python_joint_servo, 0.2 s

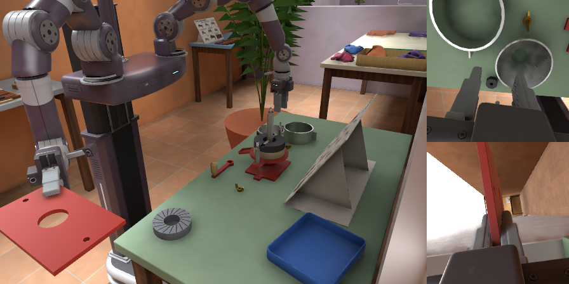R joints 77 31 76 72 -39 -90 90, 296 -584 280, 79 -61 1, 0 -1 -100, 12. L joints 21 54 14 85 0 25 -34, 472 350 157, 1 1 -100, -22 -97 -1, 42. Torso joints 849. Base. Camera 804 -874 622, -43 79 -44, 89 46 -4
right.servo_j([1.346, 0.541, 1.318, 1.263, -0.684, -1.563, 1.572])
right.gripper.move(0.012)
left.servo_j([0.374, 0.949, 0.252, 1.489, -0.005, 0.440, -0.597])
left.gripper.move(0.042)
torso.move(0.849)
base.move(0.000, 0.000, 0.000)

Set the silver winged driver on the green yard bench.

right.servo_j([1.347, 0.549, 1.320, 1.254, -0.685, -1.580, 1.572])
right.gripper.move(0.000)
left.servo_j([0.265, 0.859, 0.257, 1.557, 0.002, 0.464, -0.580])
